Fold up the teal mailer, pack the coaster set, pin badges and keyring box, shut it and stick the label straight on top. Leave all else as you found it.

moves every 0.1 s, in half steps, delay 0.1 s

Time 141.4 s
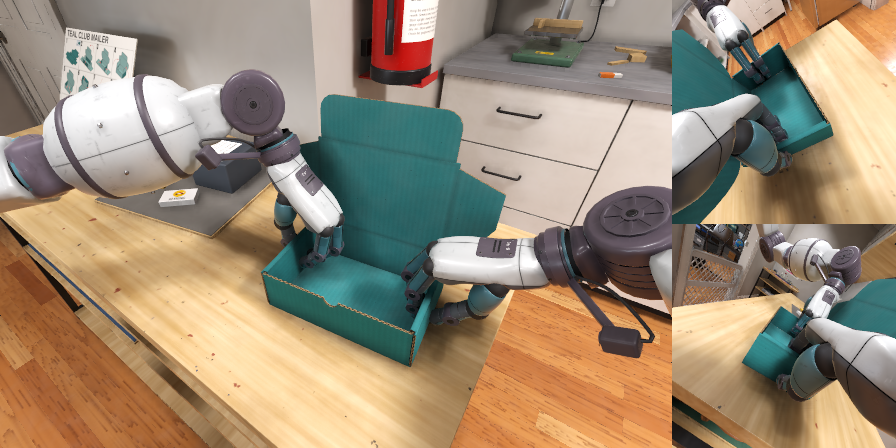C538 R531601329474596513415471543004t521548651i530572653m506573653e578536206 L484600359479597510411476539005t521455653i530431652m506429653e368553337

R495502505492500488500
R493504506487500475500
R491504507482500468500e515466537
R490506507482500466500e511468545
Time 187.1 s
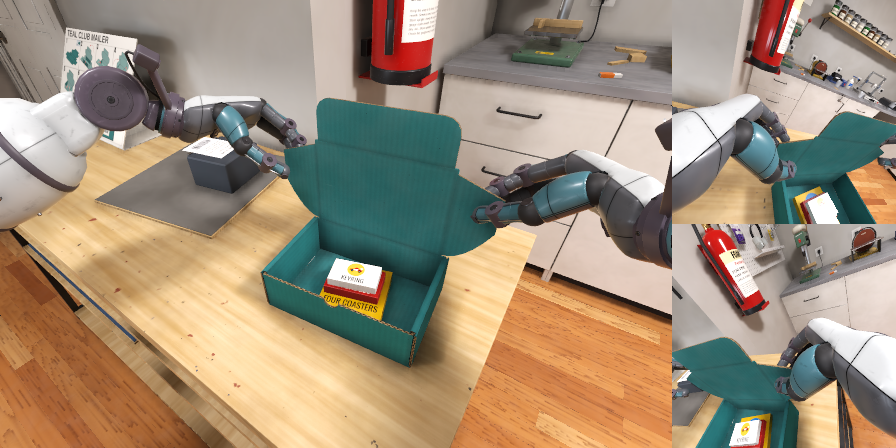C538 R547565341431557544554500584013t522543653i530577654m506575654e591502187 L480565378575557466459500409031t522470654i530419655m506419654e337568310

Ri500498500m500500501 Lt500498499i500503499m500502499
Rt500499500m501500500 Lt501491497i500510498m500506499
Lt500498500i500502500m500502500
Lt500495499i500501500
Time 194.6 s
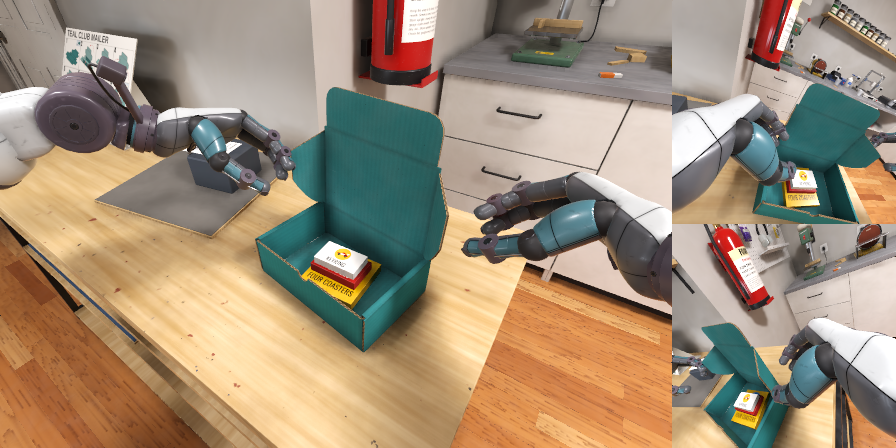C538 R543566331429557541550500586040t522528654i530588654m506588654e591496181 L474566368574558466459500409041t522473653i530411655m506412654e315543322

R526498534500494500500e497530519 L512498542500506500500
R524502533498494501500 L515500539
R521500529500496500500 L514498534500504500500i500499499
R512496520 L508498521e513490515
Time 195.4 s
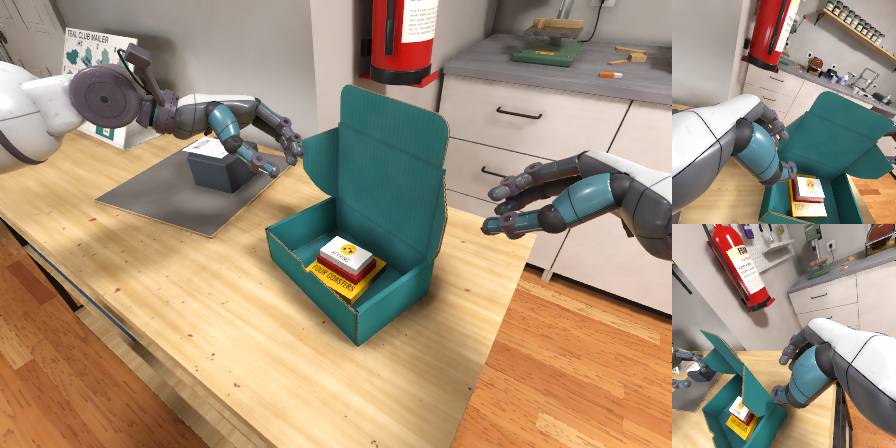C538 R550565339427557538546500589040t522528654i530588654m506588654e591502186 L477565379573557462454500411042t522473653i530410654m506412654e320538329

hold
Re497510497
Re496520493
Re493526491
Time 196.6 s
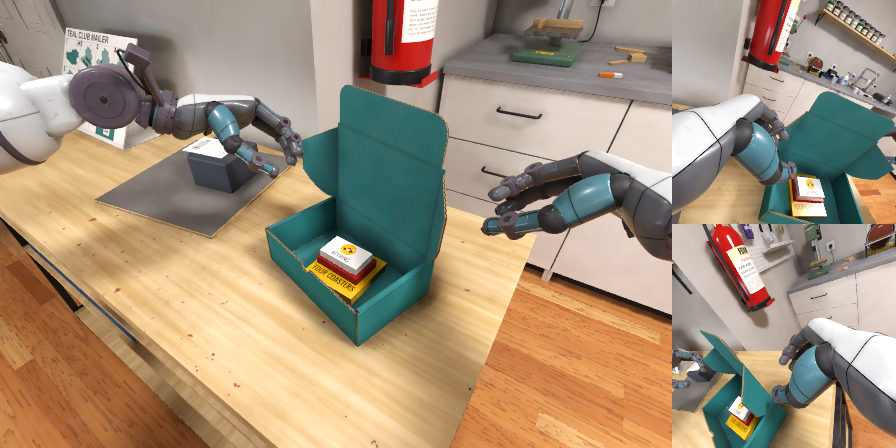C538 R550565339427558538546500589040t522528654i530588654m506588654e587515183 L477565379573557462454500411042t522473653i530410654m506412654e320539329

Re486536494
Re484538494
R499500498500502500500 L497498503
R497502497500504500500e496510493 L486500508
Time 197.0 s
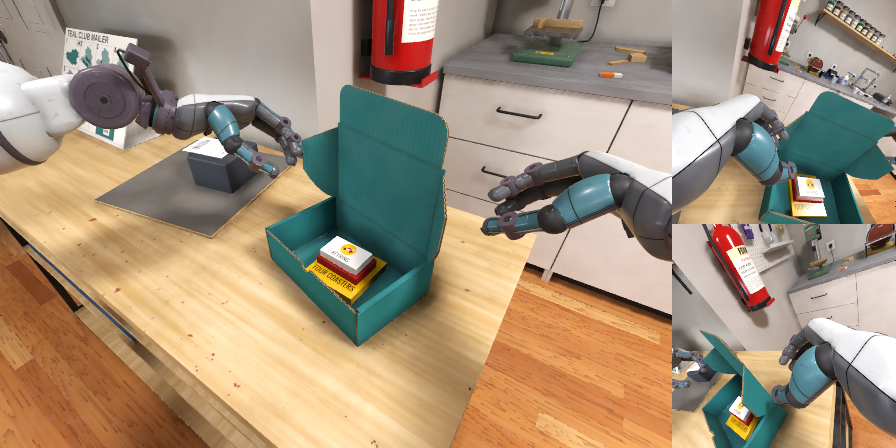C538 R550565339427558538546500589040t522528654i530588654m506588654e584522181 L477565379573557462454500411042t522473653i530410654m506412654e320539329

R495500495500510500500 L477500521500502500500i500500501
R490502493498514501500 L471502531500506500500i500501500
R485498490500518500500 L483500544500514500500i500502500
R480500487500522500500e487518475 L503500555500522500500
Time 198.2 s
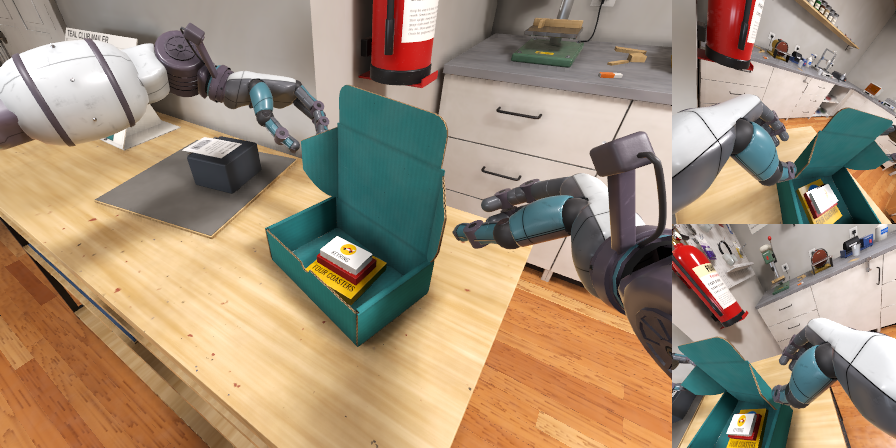C538 R543565334446557562575500566040t522528654i530588654m506588654e572540170 L487565399554557438425500434041t522473653i530411654m506412654e350541342

L504500501500500500500
hold
hold
R487500512499500498500 L510502485
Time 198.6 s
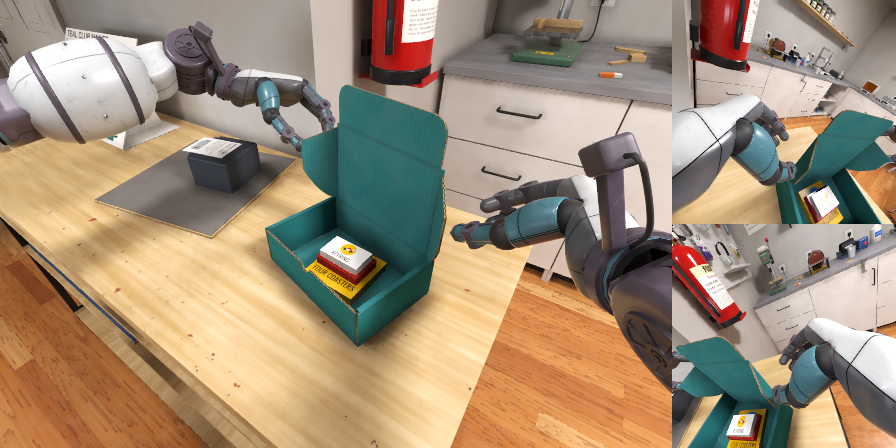C538 R542565334447557563576500565040t522528654i530588654m506588654e571541170 L489565399553557437424500435041t522473653i530411654m506412654e353540343

R473500522e489526528 L518502470
R461500525e486532533 L520502461
R458500522e483532530 L516500462
R459500524e480534531 L516500462
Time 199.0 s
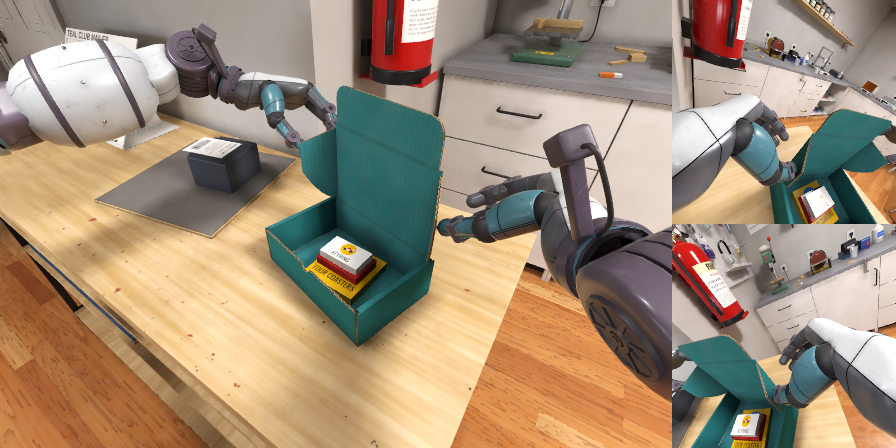C538 R538565338447558562576500565040t521528653i530588654m506588654e570545174 L491565394553557437424500435041t521473653i530411654m506412654e352541342

R463500525e480532533 L517498466
R478502517 L513500480
L506502492t501499501
hold
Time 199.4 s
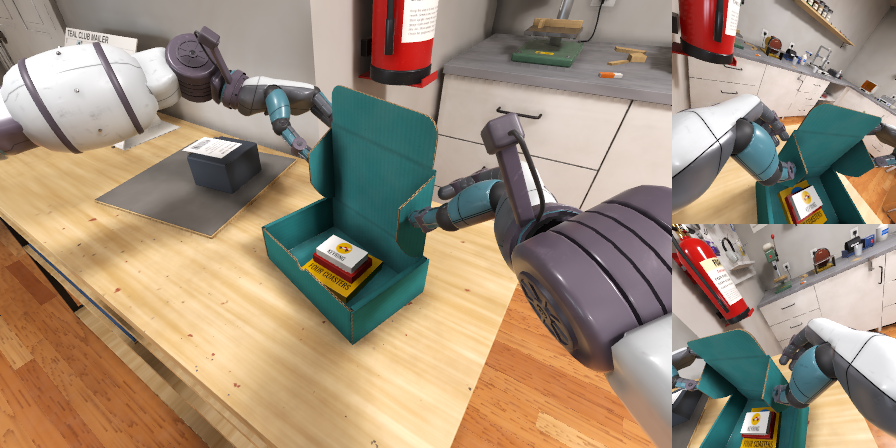C538 R531565342447558562576500565040t521528653i530588654m506588654e566551180 L495565388553557437424500435041t521473653i530411654m506412654e351542341

hold
hold
R482502509t501503500i500498500m500497500 L501502487t500496500i500502500m500502500
R467502516t501507500i500494500m500494500 L504504476t500493499i500505500m500506500
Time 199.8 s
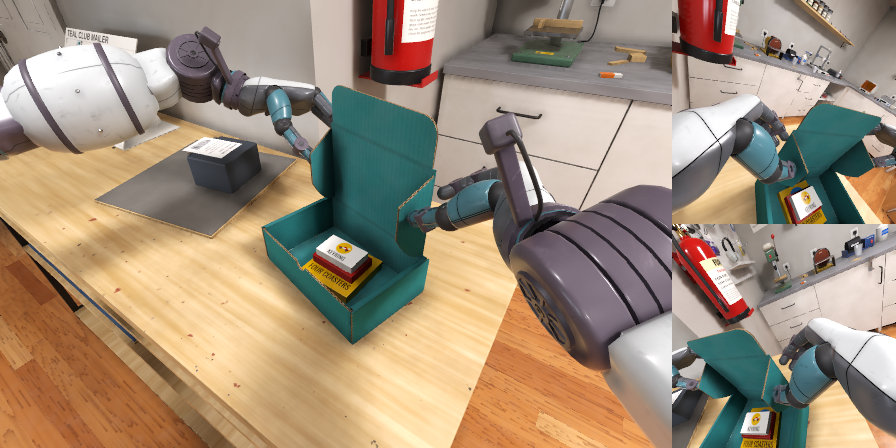C538 R531565342447558562576500565040t521528653i530588654m506588654e566551180 L495565388553557437424500435040t521472654i530411654m506412654e351542341

R463502523t501510500i500491500m500491500 L509504474t500490499i500509500m500509500
R472500527t501511500i500489500m500489500 L515500479t501489500i500510500m500511500e501498504
R480500526t501512500i500502500m500501500 L518500482t501500500i500511500m500499500
R486502525t501505498i500498499m500499499 L517500485t501502500i500502500m500500499
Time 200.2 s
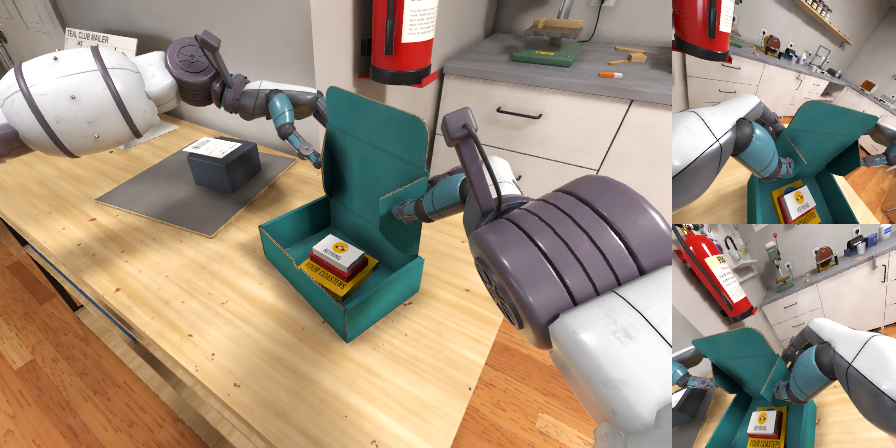C538 R525565346447558562576500565025t520535654i530581655m505580655e563557185 L496565383553557437424500435023t520463653i530420655m506420655e350543341

R490500522t502511495i500492497m501497497 L517500487t502493497i500503498m500502498
R493500519t502505497i500493498m501496499 L516500489t503480494i500508496m500508498
R494500516t502507498i500494499m500495499 L515500494t504474491i499513495m500509497
R498500513t501506499i500496499 L512498497t503481494
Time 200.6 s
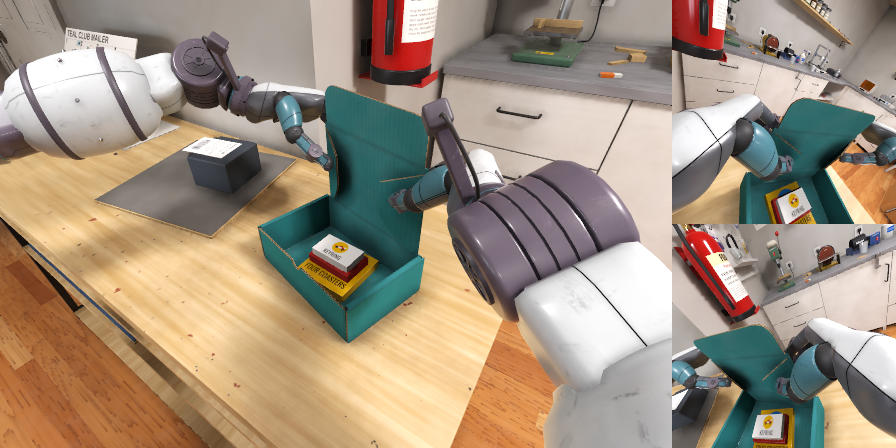C538 R523565351447558562576500565014t521543651i530577653m506578653e561559190 L500565381553557437424500435014t521458651i530425653m506423653e351543341

R499498511t501506499 L512498499t502490497i500510497m500504499
R500498508t501506499i500495499m500498500 L512498497t502490497i500511497m500505499
R500500506t501507498i500495499m500497499 L508498498t502488496i500512496
Rt501507498i500494499 Lt502485495i500513496m501507498
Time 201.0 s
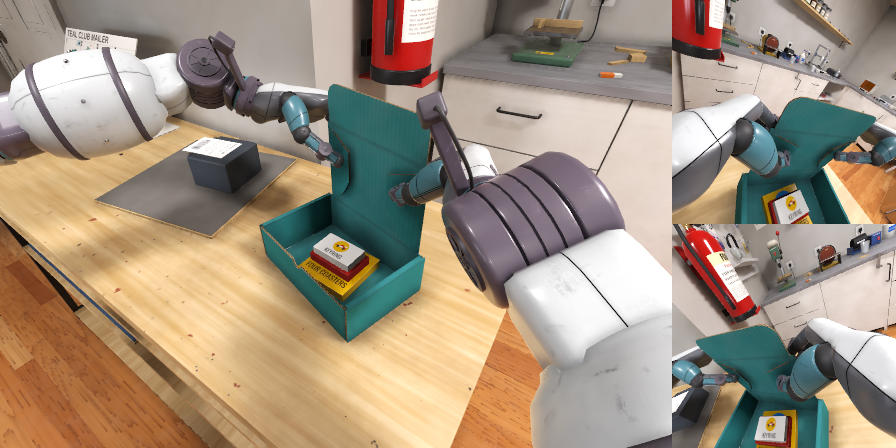C538 R522565353447558562576500565007t521547651i530574653m506575653e560560193 L502565380553557437424500435004t521452650i530428653m506426653e353543342

Rt502508497i500493498m500497499
Rt502509497m500497499 Lm500507498
Rt502510497i499493498m500496499 Lt502484494i499513495m500508497
R499500504500496500500i499492498 L499500498502498499500t502483494i499514495
R500500508500492500500t502512496i499491497m501496499e516482506 L495500497502494499500
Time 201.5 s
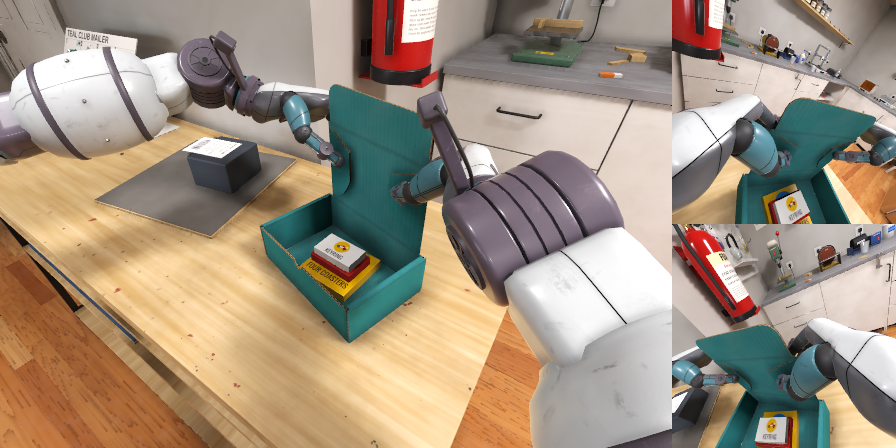C538 R523565353447558563576500564004t521548650i530572653m505573653e560560193 L502565380553557437424500435004t521452650i530429653m506427653e353543342

R501500512500488500500t502513496i500490497m501495499e526470511 L489498497500488500500
R501500516500482500500t502515495 L484498496500482500500
R500500523500476500500i500489496m500495498 L482500497500476500500
R501500525500474500500t502512496i500491497m500495498 L480502495500474500500
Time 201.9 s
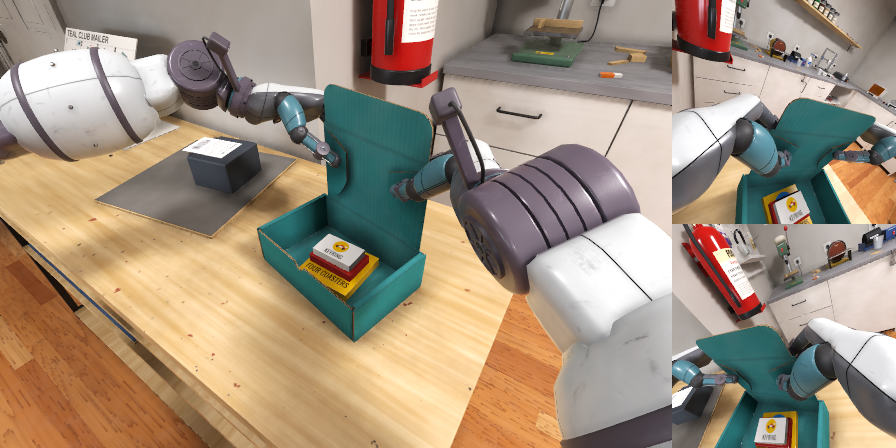C538 R523565355442558558571500571003t521548651i530572653m506572653e565555195 L500565381558558442429500429003t521452651i530429653m506428653e348542340

R499500527500474500500t502514496i500490497 L479502491500474500500
R499500525500474500500t502511497i500492498 L481500491500474500500
R498498523500476500500t502514495i500490497 L483498490500476500500
R498498521501478502500t503517494i499488496m500494498 L487498491500480500500t502483494i500513495m501509496
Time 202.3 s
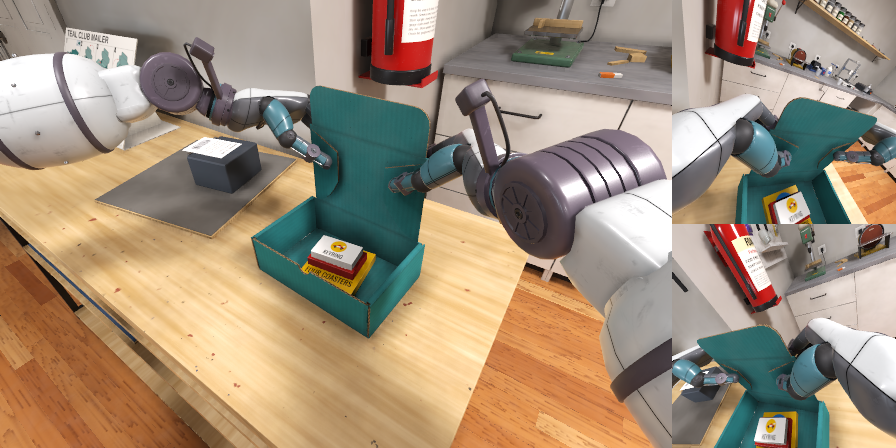C538 R523565360433558546556500583003t521548651i530572654m506572653e573544201 L496565381567558454444500417003t520452651i530429653m506428653e338541338

R496500516501484502500t503519493i499487495m500493497 L491498492500484500500
R497500511500490500500t503518493 L494500493502490499500e488508489
Ri500487495m501492497 L498500494502494499500e493502496
Rt503518494m501493497 Le498500499
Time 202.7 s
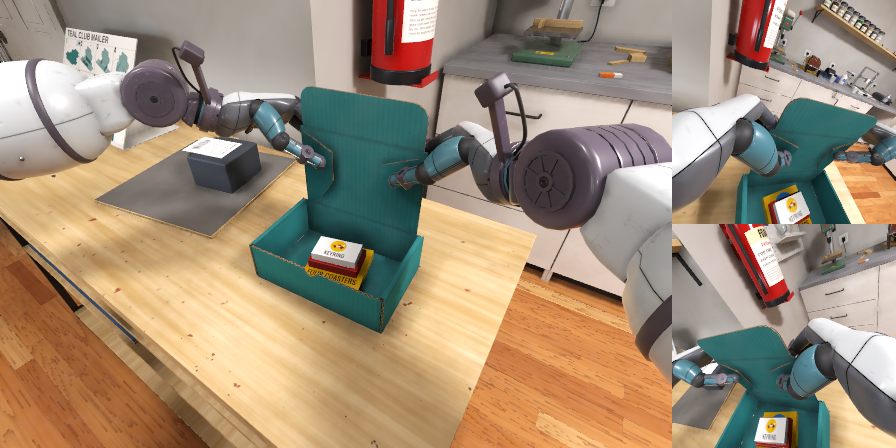C538 R522565363427557538546500589003t520548651i529571654m505572653e576538207 L493565380572558462454500411003t521452651i530429653m507428653e334543334

R496500501500498500500
hold
Rt503515495i500489496
R494502500t502511496i500492497m500495498 L501500498t501488496i499510497m500507497
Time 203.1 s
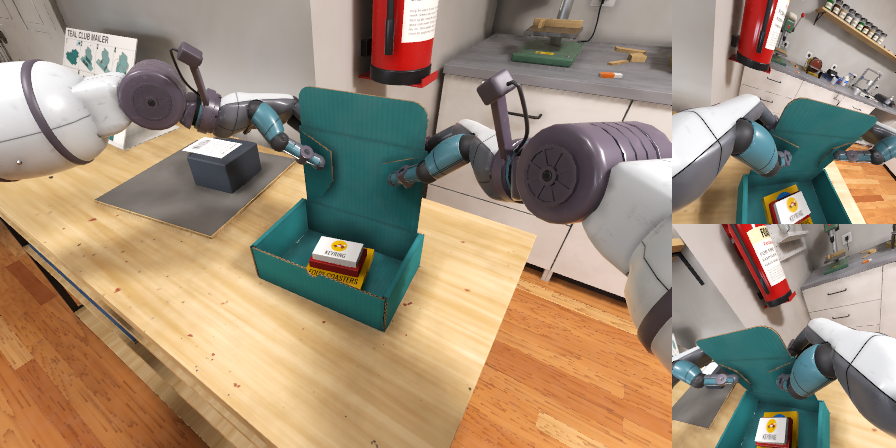C538 R522565363427558537545500589003t520548652i529571654m506571653e577537207 L493565380573558463455500411003t521452651i530429653m507428653e334542334

R490502494500502500500t501504499i500497499m500498499 L495500497500504500500t500496499i500503499m500502499
R488502489500504500500t500499500i499500500m500501500 L489500497t500501500i500499500m500499500
R495502483500504500500i500501500 L482500497500504500500
R508502477m500501500 L475502499i500499500m500499500
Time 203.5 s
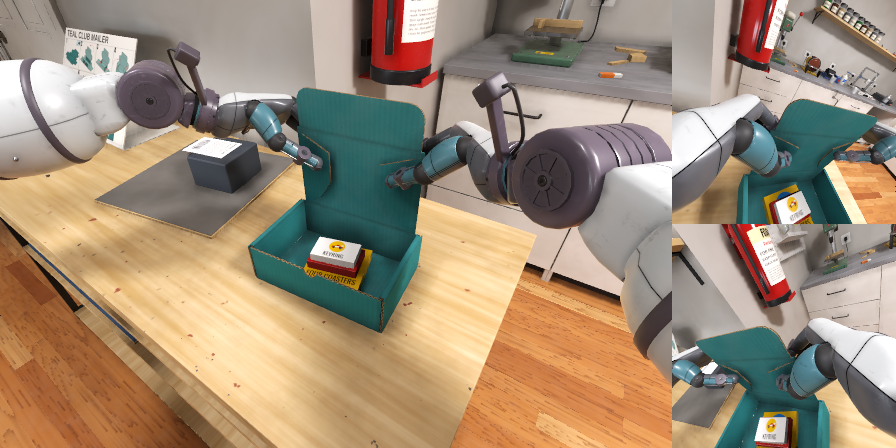C538 R521565362428558538546500589005t521547652i529572654m506572654e576538206 L492565380572558462454500411006t520454651i530428654m506427654e333541334

R521502473t500500499i500501500e515480471 L466502505t500500499i500499500m500499500
R532502472t500498500i500503500m500502500 L459502510t500502500i500497500m500498500
R542500473t500492500i500507500m500507500 L455500519t501508501i500492500m500493500
R548500478t501486501i500513500m500511500 L454498528t501514501i500487500m500489499
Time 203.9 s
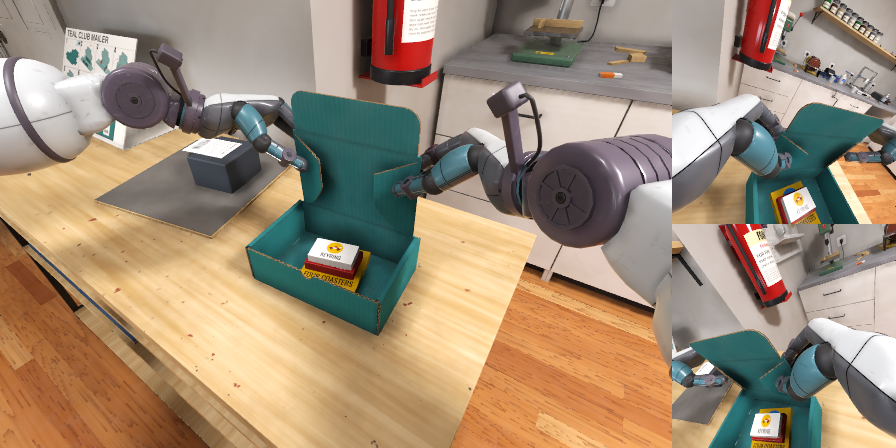C538 R525565357428558539547499588010t520544652i529575654m506575654e578536201 L485566380572558462453500412011t520456651i530425654m506424654e327539333

R554498487t501484501i500513501m500514500 L459498539t501517501i500487500m500487499
R559498494t501486501i500512501m500512500 L463496546t500510501i500493501m499493501
R573502494501496498500t500490500i500508500m500508500 L455488552501500504500
R579506492502488493500i500504500 L446470551505500511500
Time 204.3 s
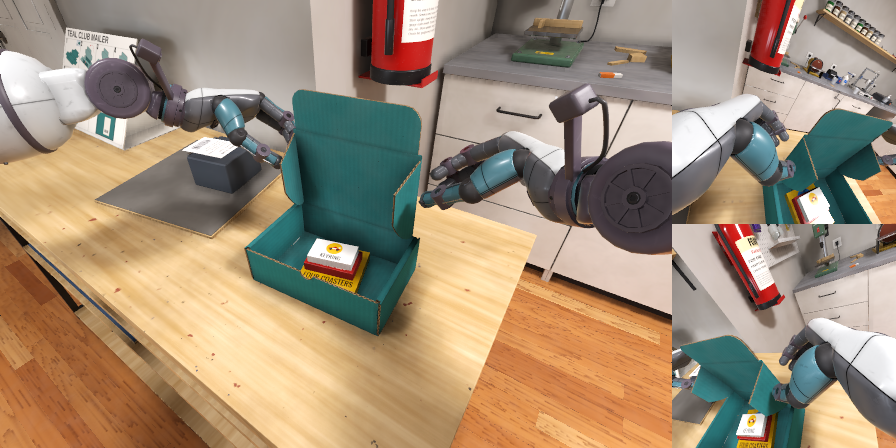C538 R536565354428558539547500588041t521528653i529589655m506589654e581530196 L476565388572558462453500412040t521472653i530412654m506411654e322534333

R555512497508476483500 L465432524513500523500e482438524
R520520505512464476500 L494400493519500536500
R501526510513458471500 L520390476523500543500
R499526513514456469500 L535400471524500547500
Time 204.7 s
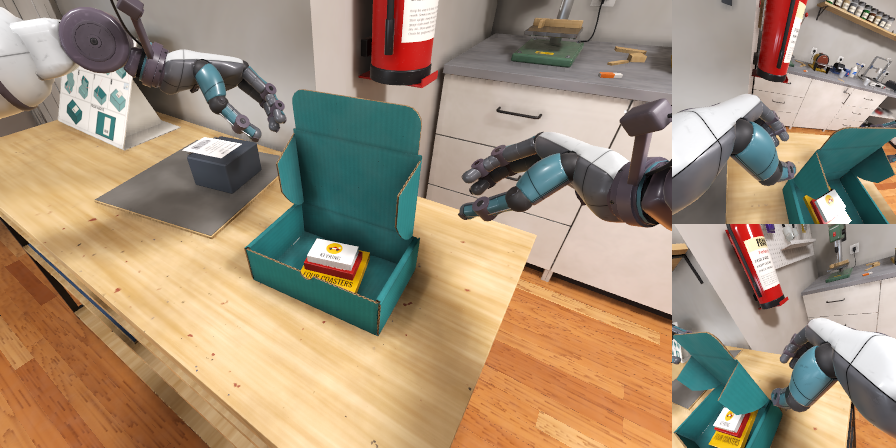C538 R547568353429564530532491594050t521523653i530593655m506593654e581531198 L469553393562571467453500412041t521473653i530412655m505411655e319523338

R498526515514454469500 L555416468524500549500
R498524515514454469500 L575434464527500551500
R498526513514454469500e486510560 L589448462527500551500e650458574
R498526513514456469500e488502560 L599456460527500551500e667450567
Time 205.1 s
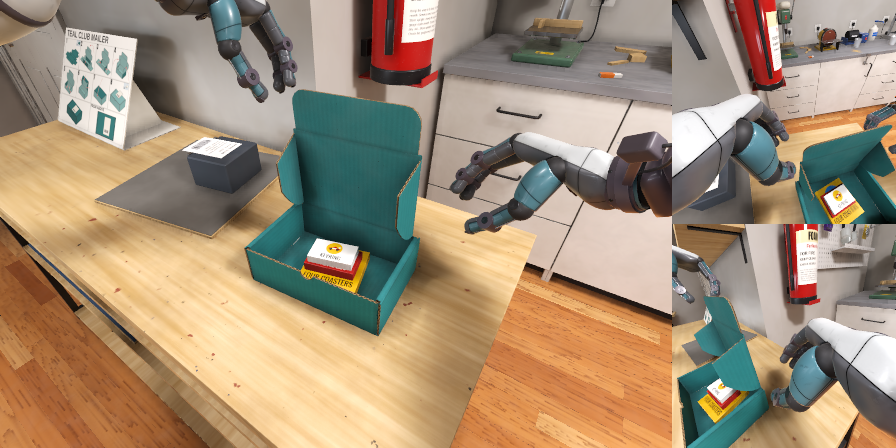C538 R546574355437576515496478597050t521523653i530593655m506593654e577537209 L478537387535592481453500412041t521473653i530412655m505412655e336515350

R497524511514456469500e488498562 L603462458523500545500e674448555
R494526510512454470500 L604470456519502538500e667454538
R494526510512454470500 L589484460513502525500e633470521
R493524512514456469500 L568494468e590486508
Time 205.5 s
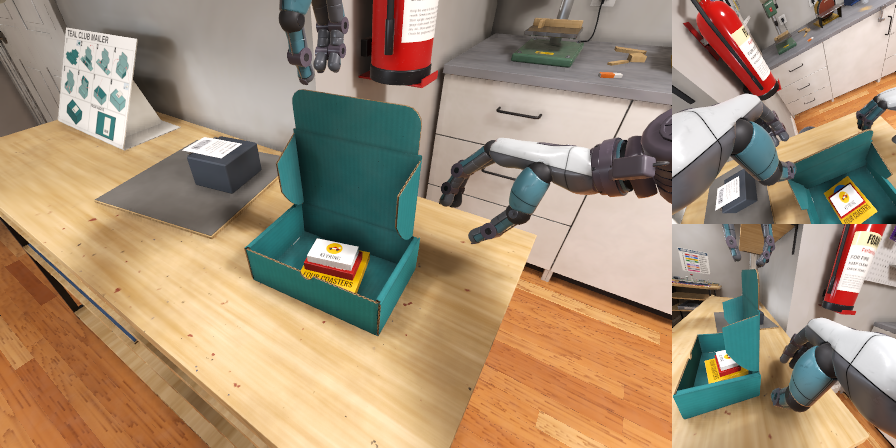C538 R546580357451587505460473588050t521523653i530593655m506593654e574538222 L497529379505600497453499412041t521473653i530412655m505412655e369505361

R493524512514456469500 L537500483
R491524511512456470500
R494518508511464474500 L499500498
R495516505507472481500
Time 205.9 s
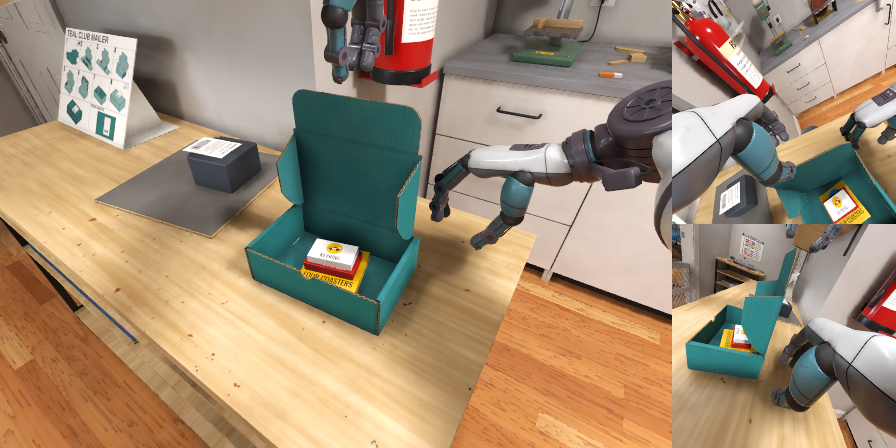C538 R546586359470595502429477567050t521523653i530593655m506593654e571537233 L506529375500600500453500412041t521473653i530412655m505412655e381504362

R499510502503484489500
hold
R502500499
hold
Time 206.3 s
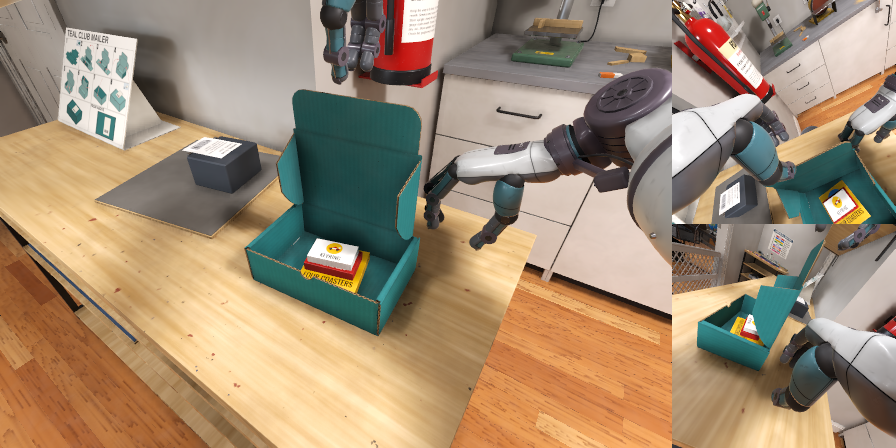C538 R546588360479598502419481556050t521523653i530593655m506593654e570536237 L506529375500600500453500412041t521473653i530412655m505412655e381504362

hold
hold
L493502491504500499500t500496500i500504500m500504500
L487504483505500496500t500493500i500507500m500507500
L481510476509500495500t500490500i500510500m500510500
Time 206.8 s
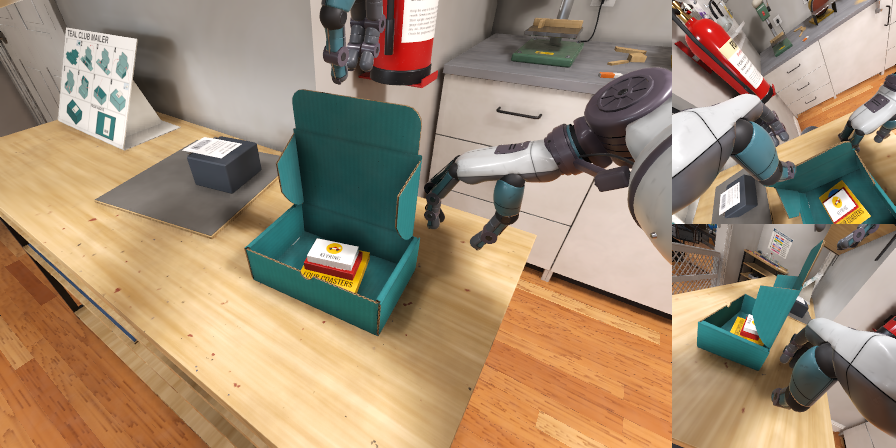C538 R546588360479598502419481556050t521523653i530593655m506593654e570536237 L506529375500600501453501412039t521472653i530413655m505412655e381504362

L480516474509500495500t500490500i500506500m500506500
L486528481508500498500t500497500i500506499m500506499
L494538493t500497500i500504500
L500544500i500503499m500502499
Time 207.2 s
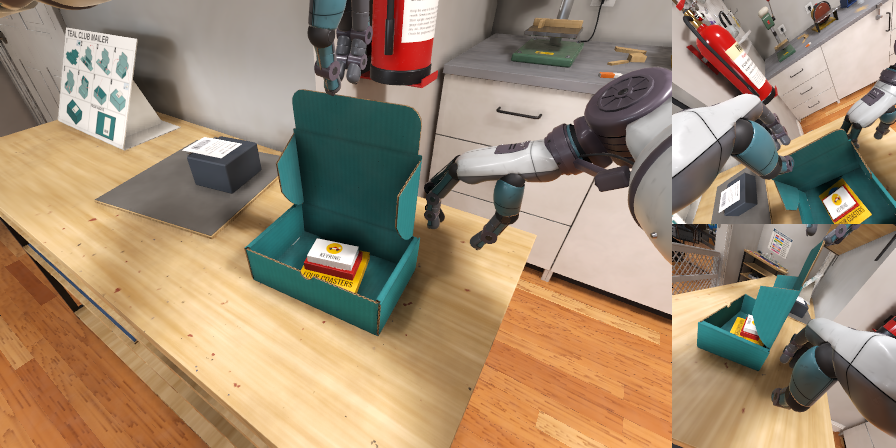C538 R546588360479598502419481556050t521523653i530593655m506593654e570536237 L502532370503600507453508412019t521461653i530422655m505422655e376507361

L503542503t501490497i500506498m500503499e493514496
L502536501t500499500i500501500m500501500
L501524502t500496499i500502500
L498514501t501491497i500506498m501503499
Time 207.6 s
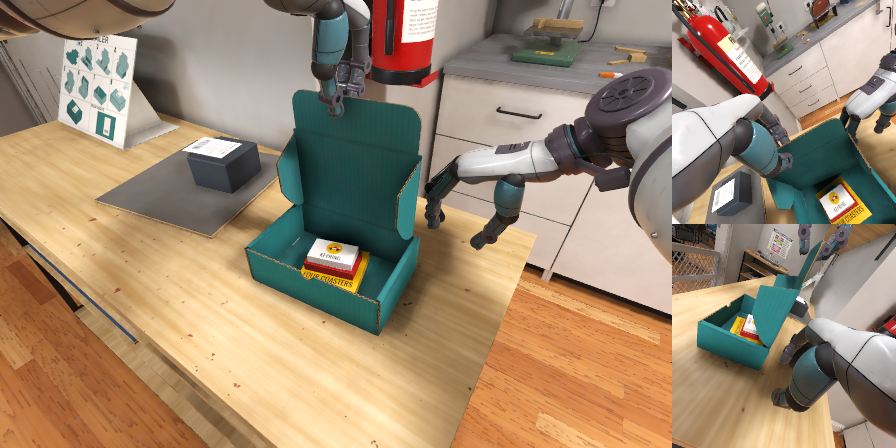C538 R546588360479598502419481556050t521523653i530593655m506593654e570535237 L502541371503600507453508412009t522456652i530427653m506425654e375511360

Lt502484495i499510496m501505498
Lt500505502i500496501m500499501
Lt499510504i500493503
Li500493502m499498502
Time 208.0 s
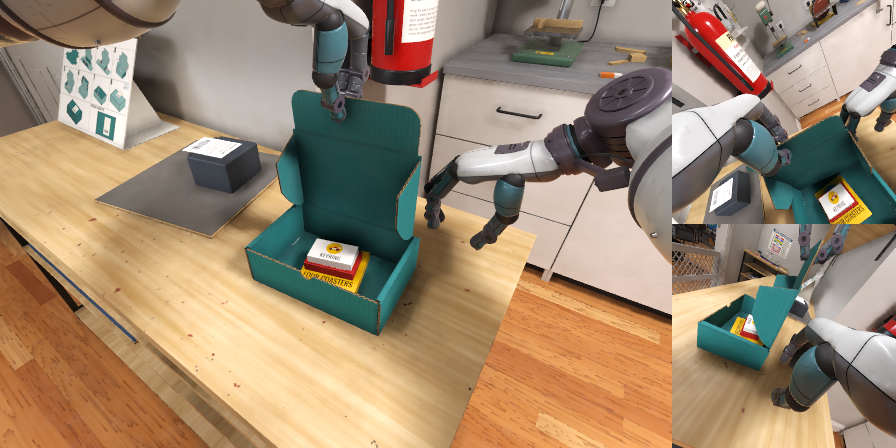C538 R546588360479598502419481556050t521523653i530593655m506593654e570536237 L502542371503600507453508412001t522450651i529430653m506428653e374512360

Lt499504501i500497501m500504501
Lm500505500
Lm500506500
Lm500506499
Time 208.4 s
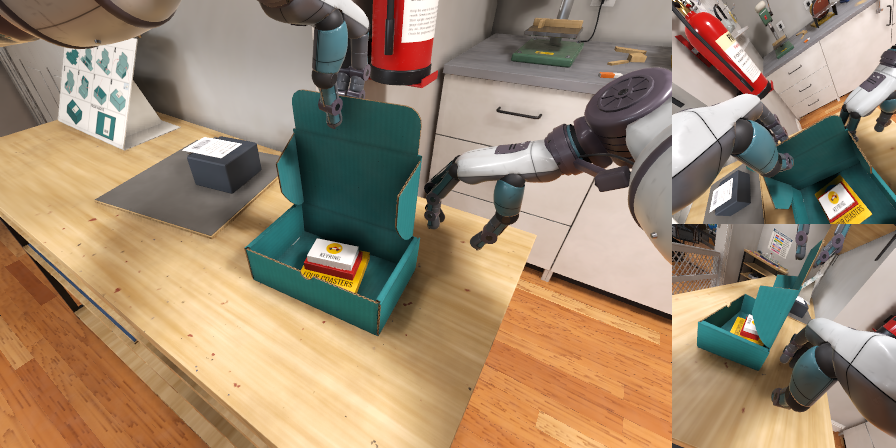C538 R546588360479598502419481556050t521523653i530593655m506593654e570536237 L502542371503600507453508412014t521460654i530423655m506428655e374512360

Lm500506500
Lt501489497i500508498m500502498
Lt502479493i500514495m501504496
Lt503473490i500517494m501506496
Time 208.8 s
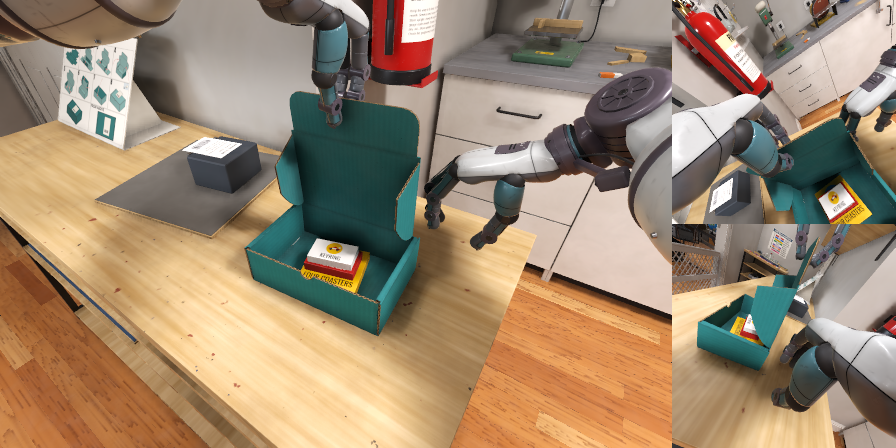C538 R546588360479598502419481556050t521523653i530593655m506593654e570536237 L502542371503600507453508412008t521458653i530425655m506434655e374512360

Lt503480492m501508495
Lt502482493m500510495
L502500499t502482493i499510496
L499500498503500497500t502481493
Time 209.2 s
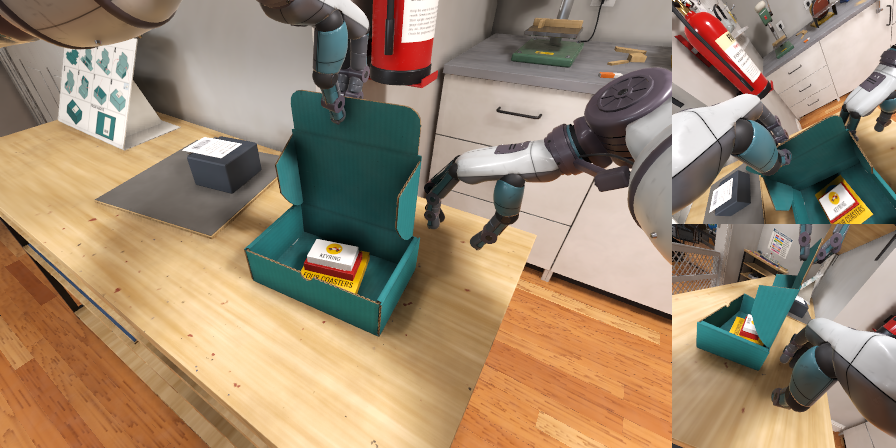C538 R546588360479598502419481556050t521523653i530593655m506593654e570536237 L502543371503600507453508412000t522450651i530433652m506432653e374512360

L495502489516500491500m501510496
L490504480532500482500
L490508480540500478500
L492512488542500478500e467530486
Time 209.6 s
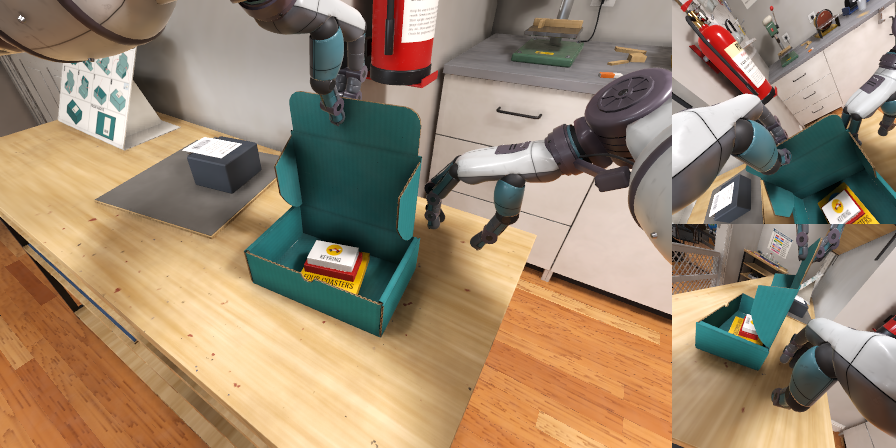C538 R546588360479598502419481556050t521523653i530593655m506593654e570535237 L502543369509598518453520414000t521450651i529432652m506432654e371514359

L495518489543500477500e468534484
L495524489545500477500i500512496m501511495e469544480
L492532488547500474500e474554474
L493540490545500475500t503481492m501510495e478556473
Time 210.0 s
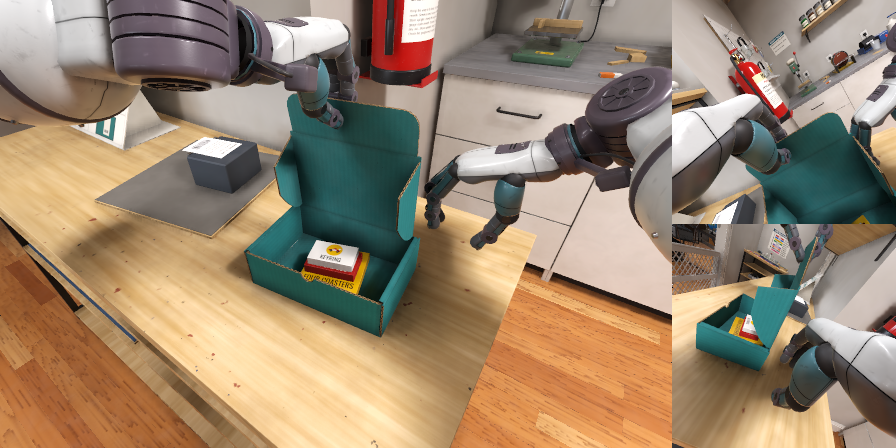C538 R546588360479598502419481556050t521523653i530593655m506593654e570535237 L501543368525585547459553425000t521449651i530431653m506432655e365521356

L496546493545500477500e483558469
L497550497547500476500e489558470
L499554496547500476500e496556470
L499556498545500477500e503554472
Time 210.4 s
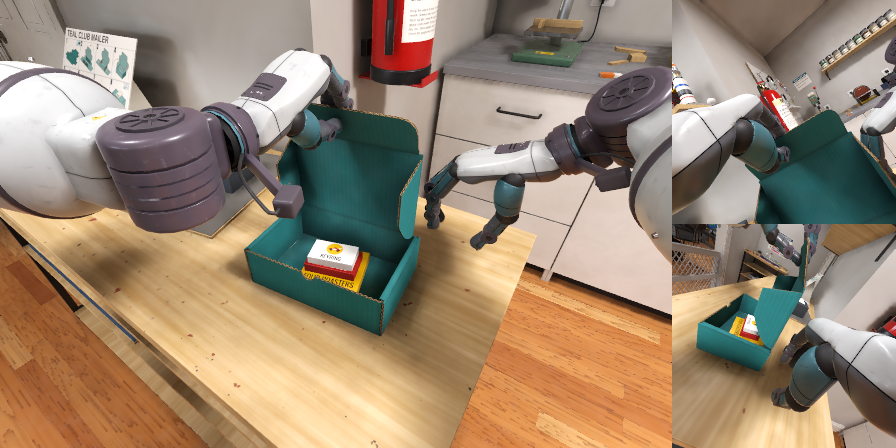C538 R546588359479598502419481556050t521523653i530593655m506593654e570535237 L500547366539559571472581448000t522445649i530428655m506428656e361531350

L501550502542500478500e509544474
L501542502534500482500e513536480
L502528501520500490500
hold
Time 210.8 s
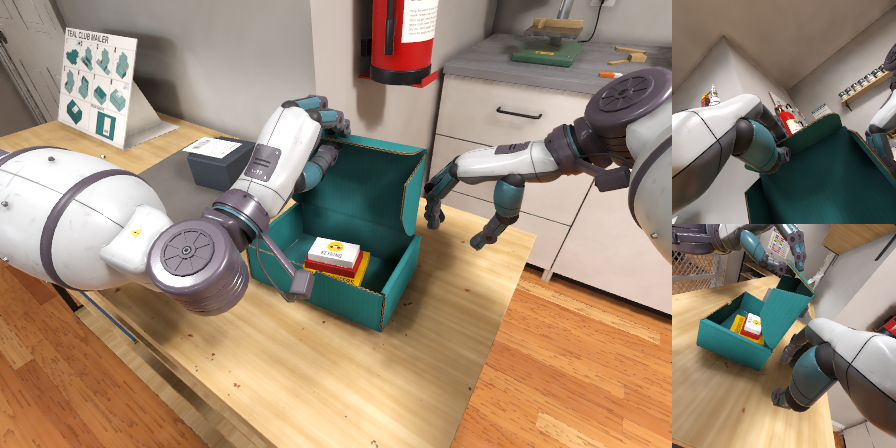C538 R546588360479598502419481556050t521523653i530593655m506593654e570535237 L500553366546529584486596475000t522446650i530428655m506428656e362540345

L502508501500500500500
L501508502
hold
L502510501t502487495i499511496m500510496
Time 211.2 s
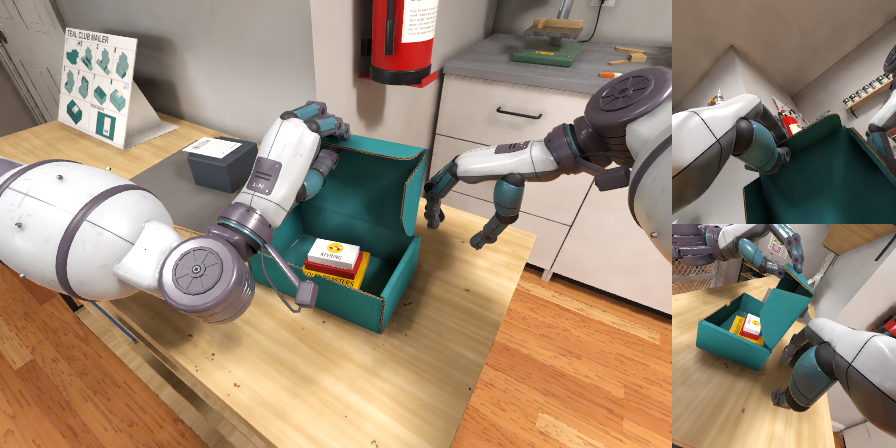C538 R546588360479598502419481556050t521523653i530593655m506593654e570536237 L500554366546524585488597478000t522446650i530429655m506428656e362541345

L501516498500498500500t501496499i500504499m500503499
L500524492500496500500t500501500i500499500m501500500
L498532492497496503500m500499500
L499532496493498504500t500500499
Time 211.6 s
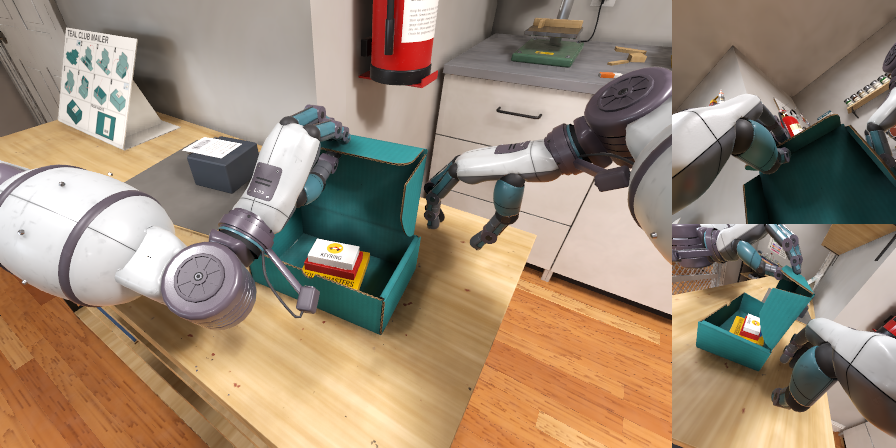C538 R546588360479598502419481556050t521523653i530593655m506593654e570536237 L499556365545524586489597479001t521448651i530427655m506427656e363543344

L499532496491498505500t500500499i500501499m500501499e501506496
L499534496489500505500t500502499i500500499m500501498e501504498
L499534496490500507500t500508501i500498499m500497498
L499536496488500508500t500516502i500496498m500496497
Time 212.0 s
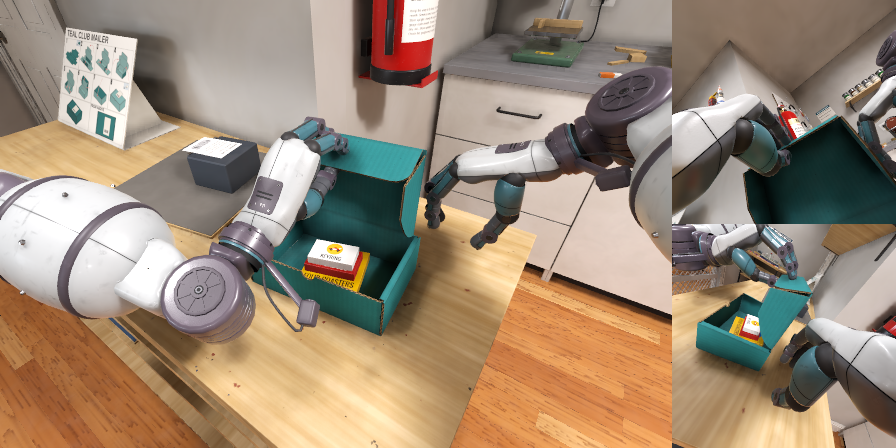C538 R546588360479598502419481556050t521523653i530593655m506593654e570535237 L499561364544528585487596475011t521451650i530420656m506418658e363544343

L499532498488500508500t500517502i499495497m500497496
L499526498487500506500t500516502i499495497m500499495
L500510500487500506500t500513501i499496497m500501494
L501490502488500508500t500512501i500495498m501502495
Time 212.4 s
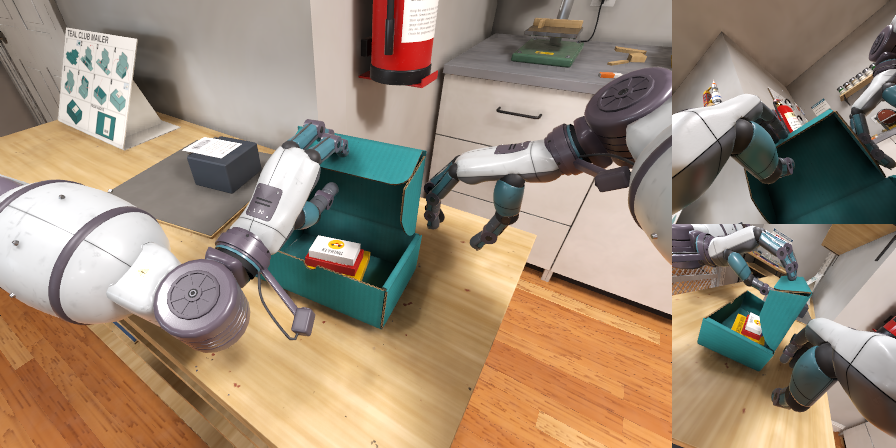C538 R546588359479598502419481556050t521523653i530593655m506593654e570536237 L498564362543535583484594469044t521468652i530405654m506402656e362545342

L501472504484500509500e494476514
L501462504482500509500i500497501m501503499e495470518
L501456502480500510500m500504500e495470518
L497458497477500513500i500503502m500504500e496474516
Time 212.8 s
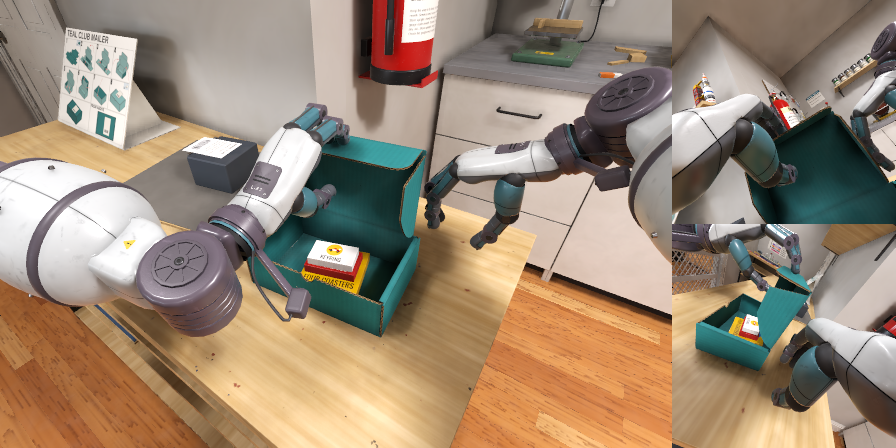C538 R546588360479598502419481556050t521523653i530593655m506593654e570535237 L498560363541545580480589460057t521479653i530400652m506403651e361542344

L490446488469500515500i500504502m499503501e495466518
L484436480464500519500i500504501m499500502e498460521
L487428483460500520500m500498503e508450527
L494430493458500522500e519446530
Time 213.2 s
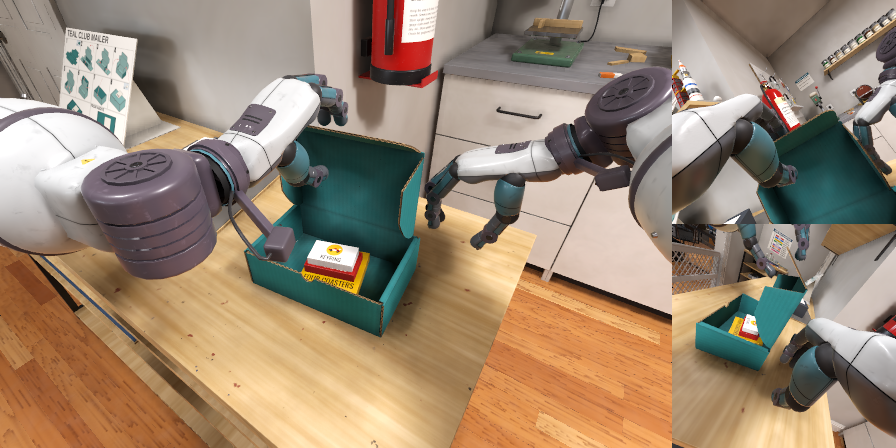C538 R546588360479598502419481556050t521523653i530593655m506593654e570535237 L496549360535564568471577443055t521480653i529403655m506407652e360535348

L505430511457498523500e530442533
L514438527457498523500e536442531
L523456545458500522500e539448528
L532476562460500520500e540456522
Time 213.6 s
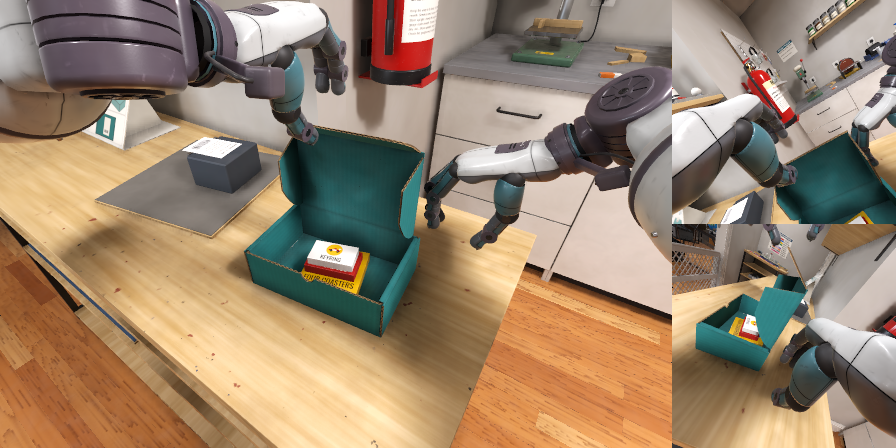C538 R546588360479598502419481556050t521523653i530593655m506593654e570535237 L496536361523586546461551423055t521480653i529404655m506405654e365523355

L534502567461500517500e537472514
L533516564467500516500e534480509
L524530547474500511500e528494504
L516526533483500507500
